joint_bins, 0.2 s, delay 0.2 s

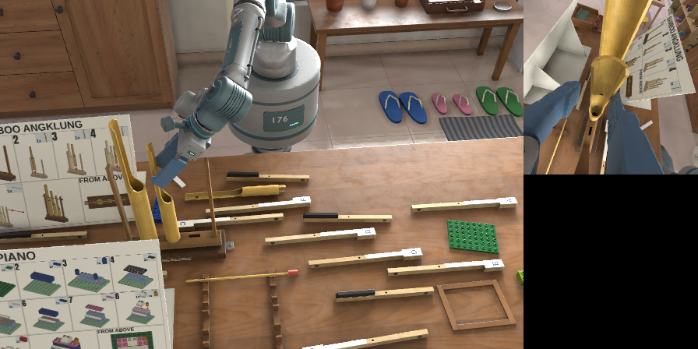R joints 24 44 57 -44 75 -91, 618 -446 1054, -17 -65 -74, -97 23 1, 48. Torso joints 82. Base. Camera 1542 -446 1959, -66 17 -73, 26 96 -1

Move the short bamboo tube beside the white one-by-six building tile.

125 126 126 129 133 127 136 128 128 128 128
